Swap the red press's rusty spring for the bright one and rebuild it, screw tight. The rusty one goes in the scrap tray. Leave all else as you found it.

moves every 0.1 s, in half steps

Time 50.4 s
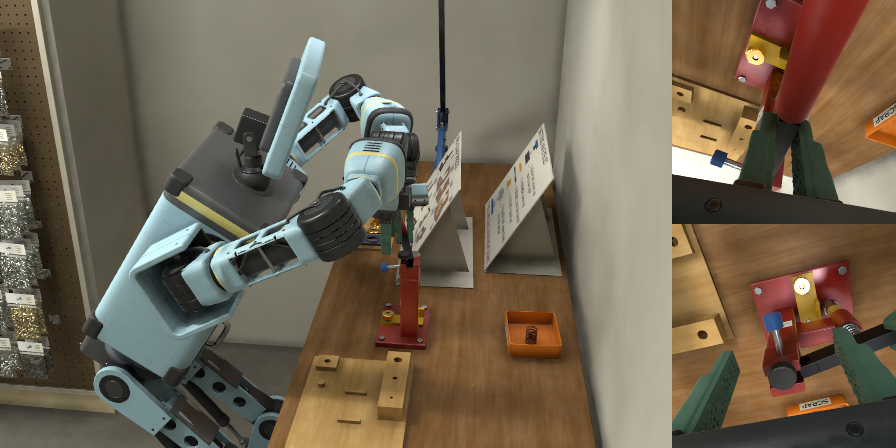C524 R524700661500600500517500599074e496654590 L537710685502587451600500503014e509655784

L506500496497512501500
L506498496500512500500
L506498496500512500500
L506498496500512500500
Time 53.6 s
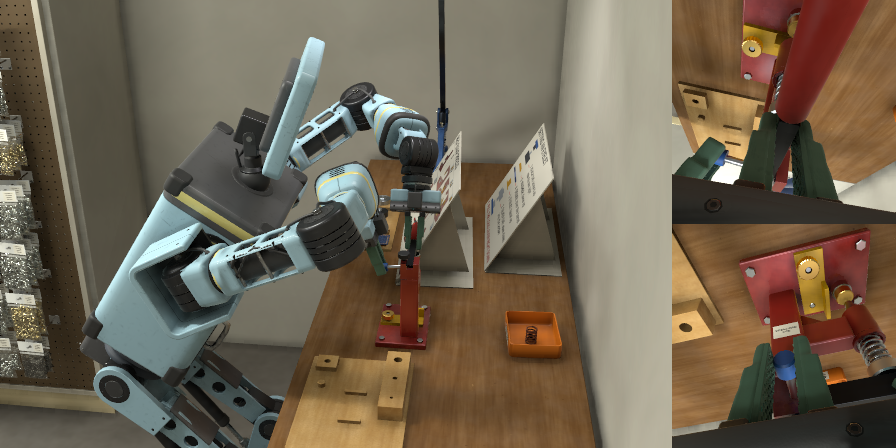C524 R521715659532594495516500599016e496657585 L540710679492587451599500484014e515658776

R498494499501500513500
R497494501503500514500
R497496501503500510500
R500498500500500504500
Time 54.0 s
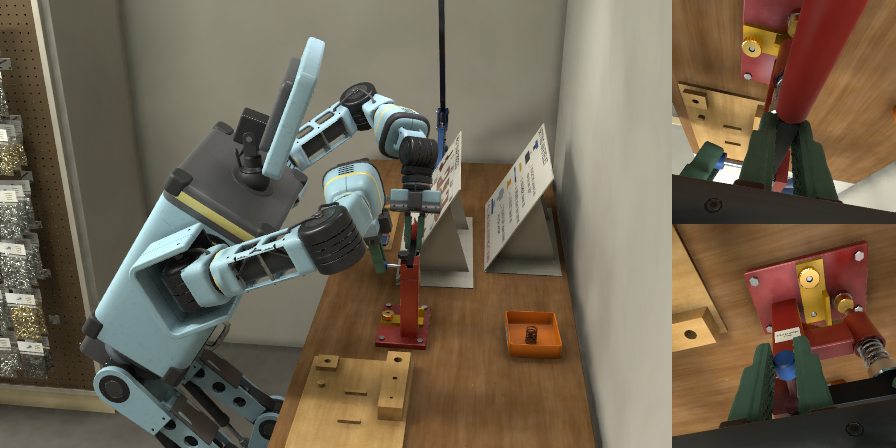C524 R521714660523597496516500599016e496658585 L540710679492587451599500484014e515658776

hold
hold
hold
R504500500
R510500497
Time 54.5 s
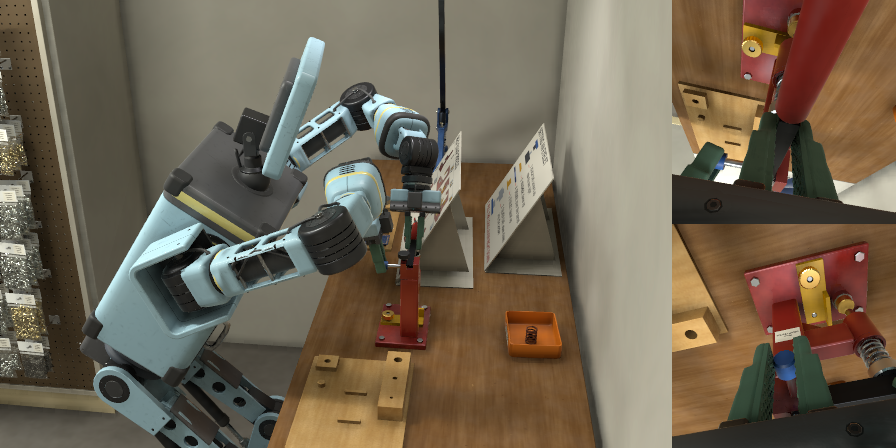C524 R521714660522597496516500599016e496659585 L540710679492587451599500484014e515658776

R512500498
R512500498
R510500497
R510500497
